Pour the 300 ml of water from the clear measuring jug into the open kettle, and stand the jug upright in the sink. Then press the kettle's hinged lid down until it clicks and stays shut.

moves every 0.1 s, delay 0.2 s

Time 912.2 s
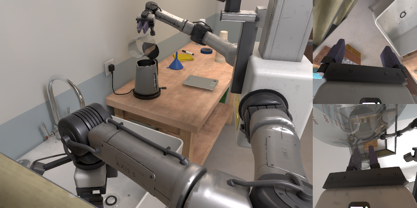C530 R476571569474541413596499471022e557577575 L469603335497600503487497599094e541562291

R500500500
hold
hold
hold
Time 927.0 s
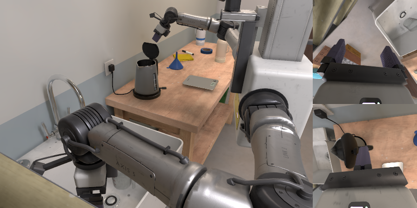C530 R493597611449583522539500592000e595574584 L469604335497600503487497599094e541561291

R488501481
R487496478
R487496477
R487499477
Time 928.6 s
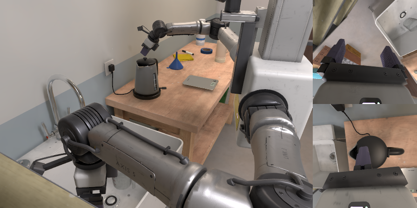C530 R476609586448583521537499593000e582571582 L469603335497600503487497599094e541561291

R500502499
R501505499
R501507500
R501507500
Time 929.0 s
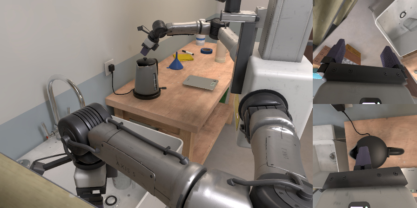C530 R476609585448583521537499593000e582571582 L469603335497600503487497599094e541561291

R501507500
R501507500
R502509500
R502511500
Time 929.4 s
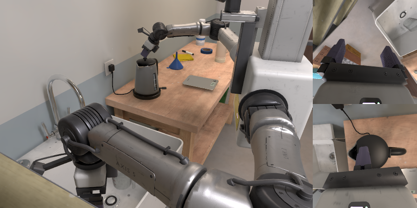C530 R476612585448583521537499593000e582572582 L469603335497600503487497599094e541561291

R503513500
R503515500
R504518500
R504520500
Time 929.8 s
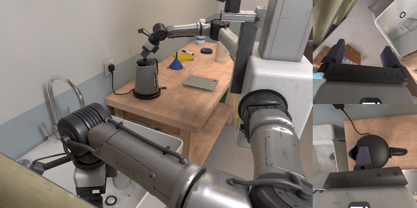C530 R476612585447582521537500593000e583573582 L469603335497600503487497599094e541561291

R504521500
hold
hold
R506517499
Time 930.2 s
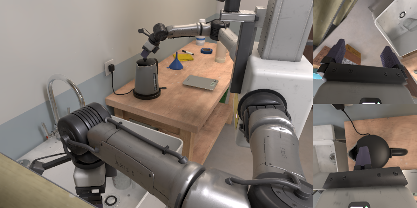C530 R476612585446582521537500593000e583573582 L469604335497600503487497599094e541561291

R507511498499501497540
R511499497499501498540
R517485494500500498540
R520468492500500499540
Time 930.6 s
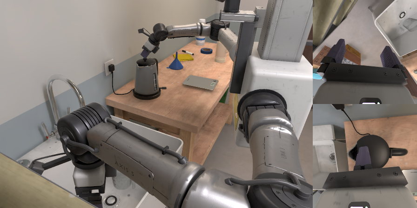C530 R477612585447582521537500593000e584573583 L469603335497600503487497599094e541562291

R520459492500500500540
R522465491500500500540
R522475491500500500540
R516483493500500500540
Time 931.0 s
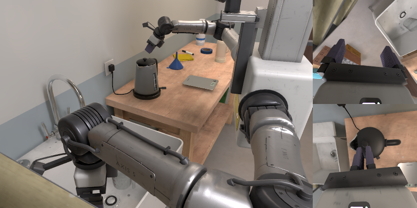C530 R486599582448583521537500593018e591573583 L469603335497600503487497599094e541561291

R510490497500500499540
R504495499500500499540
R501499499500500500540
R500500500500500500535
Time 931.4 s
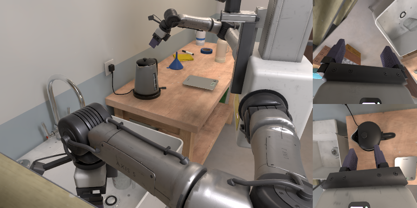C530 R492593579448583521537499593049e595573584 L469603335497600503487497599094e541561291

hold
hold
hold
hold
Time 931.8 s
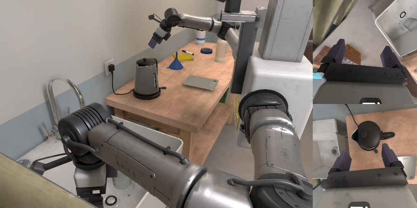C530 R493592579449583521537499593090e595573584 L469603335497600503487497599094e541561291

hold
hold
hold
hold
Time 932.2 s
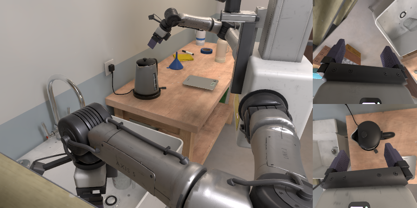C530 R493592579449583521537499593093e595573584 L469603335497600503487497599094e541561291

hold
hold
hold
hold
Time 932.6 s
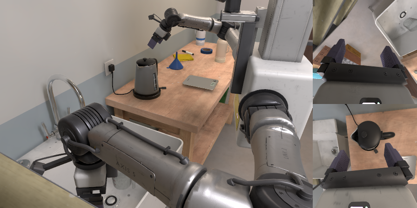C530 R493593579449583521537499593093e595573584 L469603335497600503487497599094e541561291

hold
hold
hold
hold
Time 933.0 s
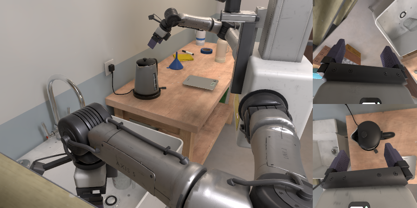C530 R493593579449583521537499593093e595573584 L469603335497600503487497599094e541561291

hold
hold
hold
hold
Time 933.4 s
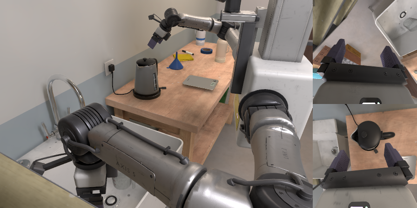C530 R493593579449583521537499593093e595573584 L469603335497600503487497599094e541561291

done
